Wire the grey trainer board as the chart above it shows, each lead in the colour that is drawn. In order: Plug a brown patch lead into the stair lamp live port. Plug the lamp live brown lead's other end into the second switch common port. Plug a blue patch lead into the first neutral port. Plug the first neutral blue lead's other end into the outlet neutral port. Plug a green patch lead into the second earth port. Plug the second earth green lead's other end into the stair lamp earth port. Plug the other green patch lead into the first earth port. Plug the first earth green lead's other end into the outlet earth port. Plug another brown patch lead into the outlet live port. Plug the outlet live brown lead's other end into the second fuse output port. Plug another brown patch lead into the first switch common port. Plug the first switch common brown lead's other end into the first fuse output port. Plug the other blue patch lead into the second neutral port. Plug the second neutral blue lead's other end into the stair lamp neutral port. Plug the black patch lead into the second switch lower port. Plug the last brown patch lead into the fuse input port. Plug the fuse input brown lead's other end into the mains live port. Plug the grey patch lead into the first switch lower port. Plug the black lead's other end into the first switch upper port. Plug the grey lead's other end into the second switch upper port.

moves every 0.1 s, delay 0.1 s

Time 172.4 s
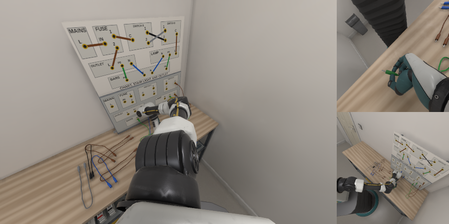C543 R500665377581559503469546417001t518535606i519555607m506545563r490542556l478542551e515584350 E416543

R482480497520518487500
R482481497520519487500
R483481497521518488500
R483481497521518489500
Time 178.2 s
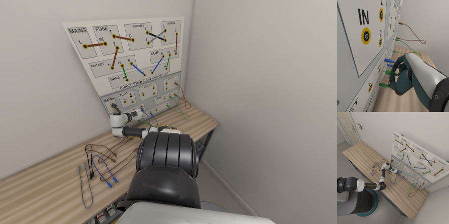C542 R444648404493583556584475548001t518535606i520555608m506545563r490542556l478542551e500613331 E416543

R497499502
R497498503
R497496503
R497494502
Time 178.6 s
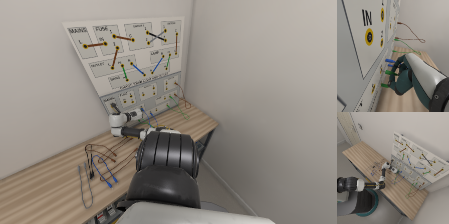C542 R444648405493582557585475546001t518535606i520555608m506545563r490542556l478542551e497614330 E416543

R497494501
R497495501t503510495i501491494
R497497502t503512494i501489493
Rt503514492i501487491
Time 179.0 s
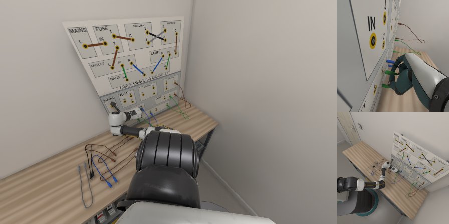C542 R443647406493582557585475546001t518535606i521555608m506545563r490542556l478542551e496613331 E416543

Rt503516491i501485490
Rt504518490i503484489
Rt504520489i504483488
Rt504521487i504482487
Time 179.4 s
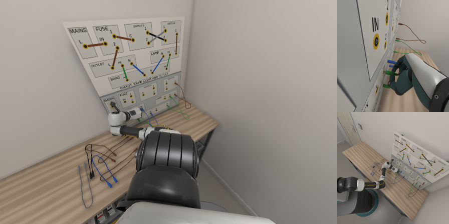C542 R442647407493582557585475546000t518535606i519555608m506545562r490542556l478542551e495613330 E416543

R499498500t504524484i505479484
R498498501t505524483i506479483
R496498502
R496498503t505524484
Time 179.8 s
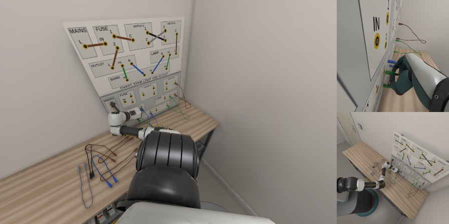C542 R442648407493582557585475546000t518535606i519555608m506545562r490542556l478542551e495614330 E416543

R495498503
R495498504
R495498505
R495498505
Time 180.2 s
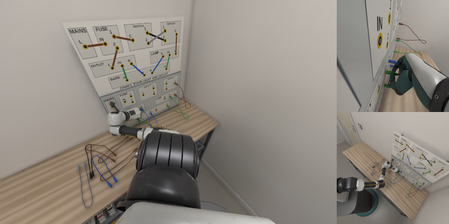C542 R441648408493582557585475546000t517536606i519555608m506545562r490542556l478542551e493614330 E416543

R495498505
R494498505
hold
hold
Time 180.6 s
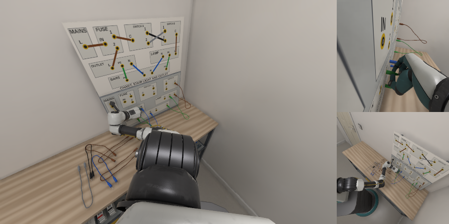C542 R440648409493582557585475546000t517536606i519556608m506545562r490542556l478542551e491614331 E416543

R498498501t505520488i505481486
R500498499500500500500t502509496i502491495
Rt500499500i500501500
R500497497t500497500i500503500
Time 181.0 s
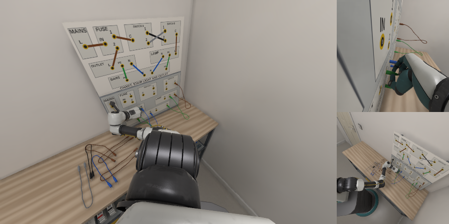C542 R441648409493582557585475546000t517535606i519556608m506545563r490542556l478542551e492614330 E416543

R501490491500500499500t500495501i499504500
R502481483500499498500t500491500i498510499m500499504r500500503l501498502
R497472472499494493500t501495501m500498507r500499504l501497503
R489467464498487488500i499505500m500499508r500497504l500498505
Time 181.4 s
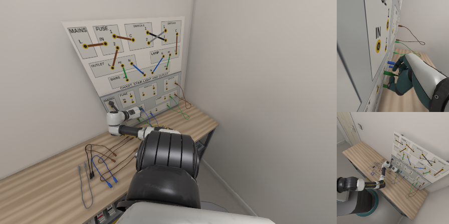C543 R442644404494582557584473547010t517529606i518563608m506545564r490542558l479541552e495613330 E416543

R480466460497482482500t501501500m500499507r500499505
R475466459497479480500i500499500m500500505l500500502
R474466458497479479500r500500504l501500502
R475466456497479479500
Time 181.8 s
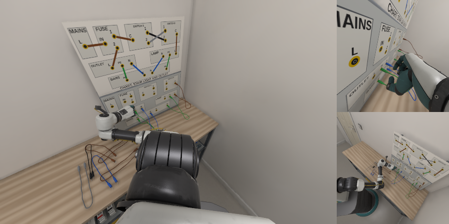C542 R434631390500585553563459566011t518528606i517566608m506543573r490541563l478539556e495616327 E416543

R478465454497479480500r500500502l500500502
R480464453497479481500m500500501r500500502l500500502
R484464454497480483500
R486465457497482485500
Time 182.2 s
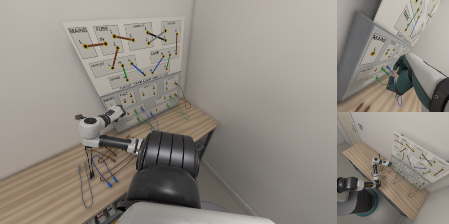C542 R427618373507586551531450581011t518528606i517566608m506543574r490540566l479539559e488622318 E416543

R490469461498483487500
R492474468498486490500
R496484480499491494500
R498492492
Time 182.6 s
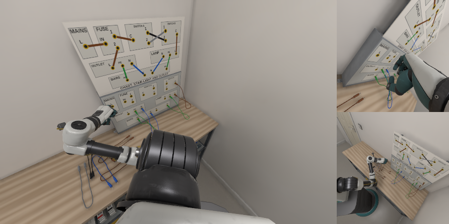C542 R423608360510586550506449586011t518528606i517566608m507543574r490540566l479539559e481625308 E416543

hold
hold
hold
B501501500
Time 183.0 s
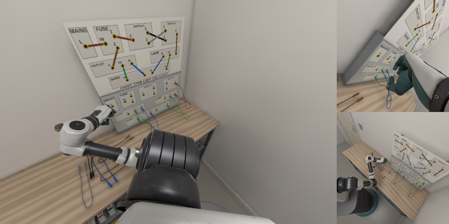C542 R423607359510586550504449586011t518529606i517566608m507543574r490540566l479539559e480625307 E416543

B505504500
B512510501
R498498497 B521518501
B529526501
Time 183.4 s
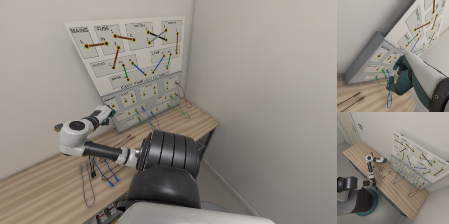C543 R422607358510586550504449586011t518529606i517566608m507543574r490540566l479539559e479625306 E416543

B537533501
R496499497500500500500 B543538502
R498499498 B546540502
B548542502
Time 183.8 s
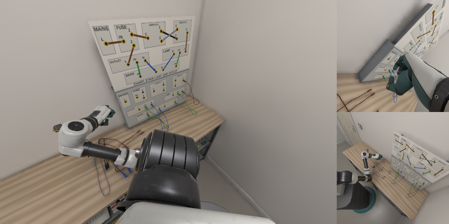C542 R422607358510586550504449586011t518529606i517566608m507543574r490540566l479539559e481626307 E416543

B548542502
B547541502
B543538502
B539534502
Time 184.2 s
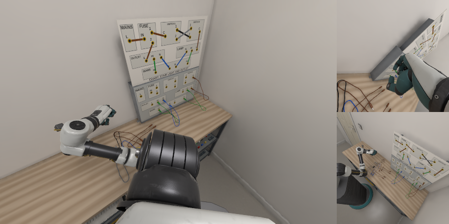C542 R423607359510586550504449586011t518529606i517566608m507543574r490540566l479539559e483626309 E416543

B532528502
B524521501
B515513501
B507506500
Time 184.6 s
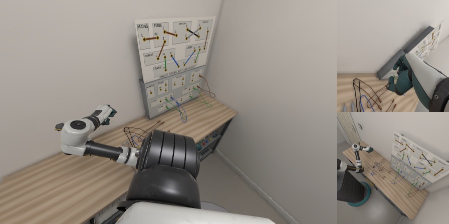C542 R424607360511586550504449586011t518529606i517566608m507543574r490540566l479539559e483625309 E416543

hold
hold
hold
hold
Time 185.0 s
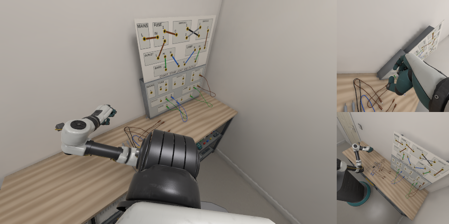C542 R423607359510586550504449586011t518529606i517566608m507543574r490540566l479539559e480625307 E416543

hold
hold
hold
hold
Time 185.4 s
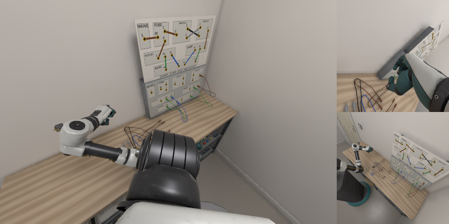C542 R423607359510586550504449586011t518529606i517566608m507543574r490540566l479539559e480626307 E416543

hold
R502502500498497496500
R502507501496493491500
R504513503493489484500
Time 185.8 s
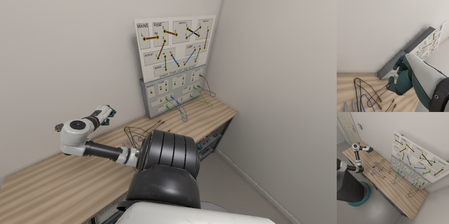C542 R423608359512586549501451587011t518529606i517566608m507543574r490540566l479539559e480625307 E416543

R506516505492486480500
R508518505490483477500
R509519505490482476500
R509519504490482475500
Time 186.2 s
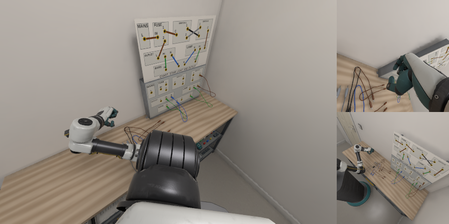C542 R426615361526587543473464589011t518529606i517566608m507543574r490540566l479539559e486624312 E416543

R508518503490481475500
R508518502490481476500
R509518503490481477500
R510519503489482476500
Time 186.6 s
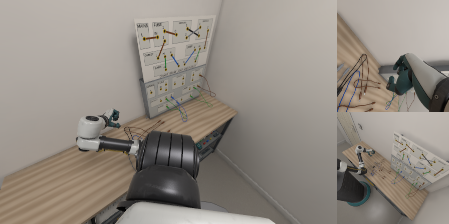C542 R430622362543581540444489582011t518529606i517566608m507543574r490540566l479539559e492622318 E416543

R510518504489481476500
R510519503488481476500
R511518504488481477500
R512518503488482477500
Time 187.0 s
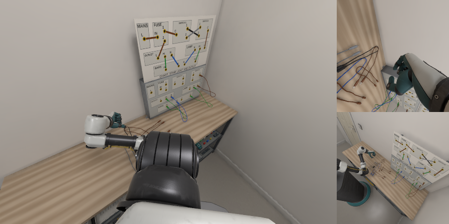C542 R434629364557571542427521565011t518529606i517566608m507543574r490540566l479539559e496619324 E416543

R512518504488482477500
R513518504487481477500
R514518504486481478500
R515517505486481479500
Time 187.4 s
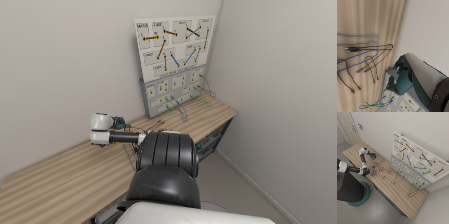C542 R440636366566559546425553540011t518529606i517566608m507543574r490540566l479539559e500616328 E416543

R515517505486481479500
R516517505485480480500
R516517505485480480500
R517517505484480481500
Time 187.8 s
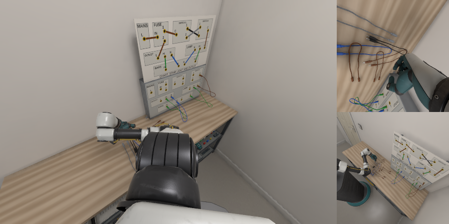C542 R446643369568550554437577509011t518529606i517566608m507543574r490540566l479539559e503612332 E416543

R519517506483480481500
R520517506483480482500
R520517507483480483500
R522517507482480483500
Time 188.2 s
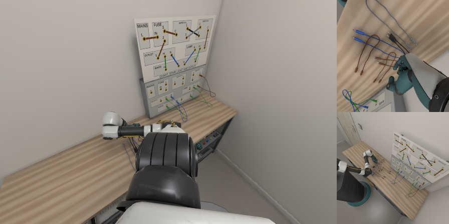C542 R453650372565545561460589477011t518529606i517566608m507543574r490540566l479539559e506609335 E416543

R523516508481480483500
R524516508480480484500
R524516508480480485500
R525516508479479486500
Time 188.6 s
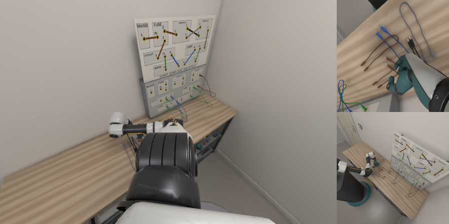C542 R461657375558548566489585448011t518529606i517566608m507543574r490540566l479539559e508606337 E416543

R527515508479479487500
R527514508479479487500
R528514508479479488500
R528513508479478488500
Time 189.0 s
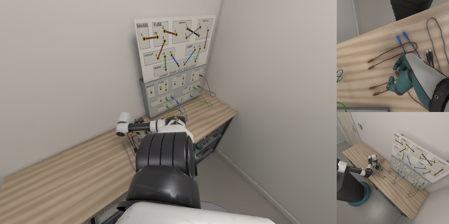C542 R471664379549557566520567428011t518529606i517566608m507543574r490540566l479539559e511604339 E416543

R529512508479478489500
R529511507478479489500
R529511506478479490500
R529510506477479490500
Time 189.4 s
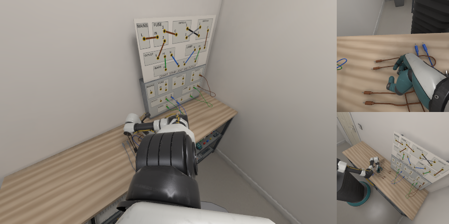C542 R482669382540568561549541423011t518529606i517566608m507543574r490540566l479539559e514602340 E416543

R529511506477480491500
R527511505478482492500
R524512504481485493500
R517515503485489494500
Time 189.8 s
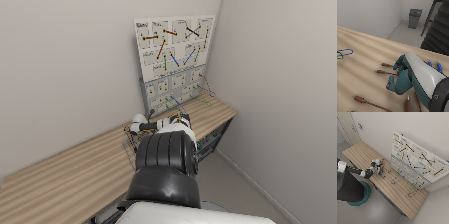C542 R492675384534581548571512430011t518529606i517566608m507543574r490540566l479539559e517601340 E416543

R508517501490493496500
R503512499495496497500
hold
hold
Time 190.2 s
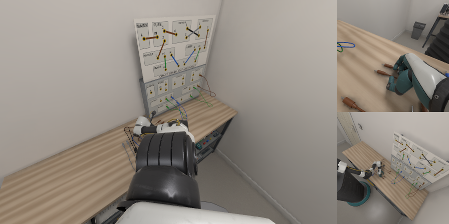C542 R496681384534584541577500436011t518529606i517566608m507543574r490540566l479539559e514607336 E416543

hold
hold
R500504500500501501500
R500509500
R499511499
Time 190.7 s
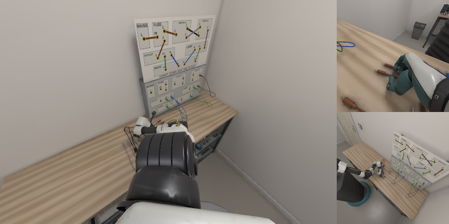C542 R496682385534584541577500436011t518529606i517566608m507543574r490540566l479539559e514608335 E416543

R499508499
R504504504
R509501509
R512499513
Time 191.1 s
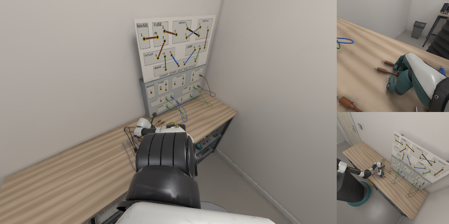C542 R497685386534585541577500436011t518529606i517566608m507543574r490540566l479539559e511611333 E416543

R512498514
R513498515
R511498513
R506498506i500499500
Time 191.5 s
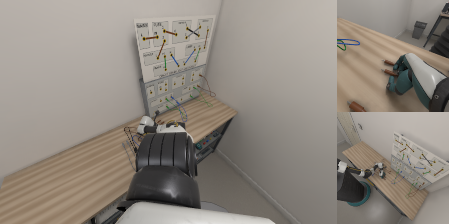C542 R501686391534585541577500436011t518529606i517566608m507543574r490540566l479539559e511609334 E416543

R500499499
R498500496
R498501496t500505500i501495500
R499501497
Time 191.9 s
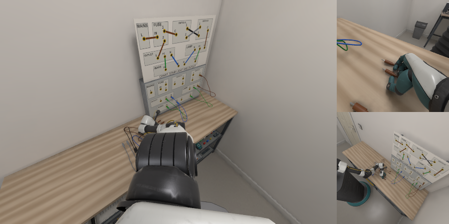C542 R502686392534585541577500436011t518529606i518565608m507543574r490540566l479539559e510609335 E416543

R499502498i501495500
Ri500495500
Ri500495500
Rt499502500i500495500
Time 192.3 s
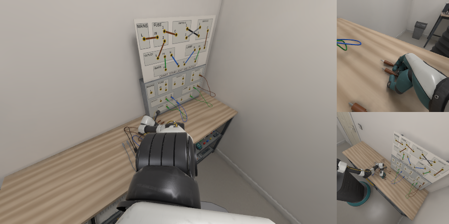C542 R502686392534585541577500436003t518533606i518560608m507543574r490540566l479539559e510610335 E416543

Rt500503500i501495500
Ri501495500
Rt500499500i500499500
R499498499t500506496i501493496m500500498r500500498l500500499
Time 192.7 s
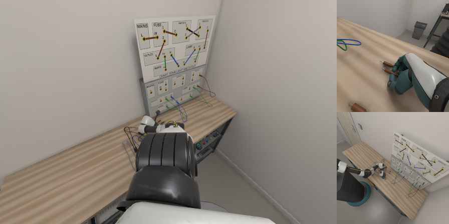C542 R502686392534585541577500436001t518535607i519558608m507543574r490540566l479539559e509610335 E416543

R499494499t501514492i502486491m500500497r500500497l501500498
R499486500t502519489i504482488m500500497l501500497
R500481499t502516491i503484490m500500497r500500497
R500484499t502512494i501488493m500500497r500500497l501501497
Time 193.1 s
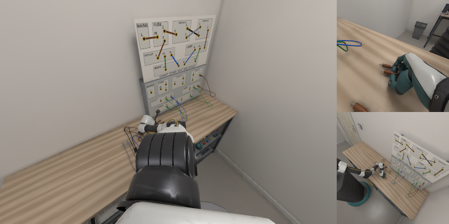C543 R502684392534585541577500436000t517536606i520557608m507543571r490540564l479539557e511608335 E416543

R500491498t502508496i501492495m500500497r500500497
Rm500500497r500500497l500500498
Rm500500497r500500497l500500498
Rm500500497l500500498
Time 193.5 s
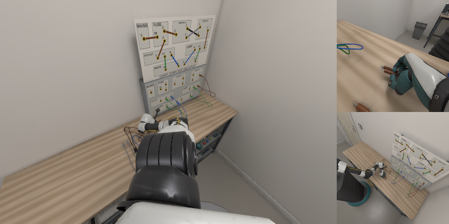C542 R502681392534585541577501436000t517536606i519556608m507543568r491540560l479540554e514605338 E416543

Rm500500497r500501497l500501498
R499497499501501500500
R499491499505503501500m500501498l500501499
R499485500510505502500r499501499l500501499
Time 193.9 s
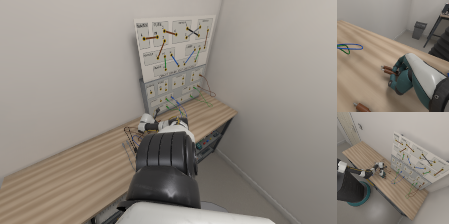C543 R502681392534584541576501435000t517536606i519556608m507544564r491541557l479540552e514605337 E416543

R499482503516508502500
R498483506521512503500
R497484508525514504500m500501499r500502499l500501500
R496485508526515504500
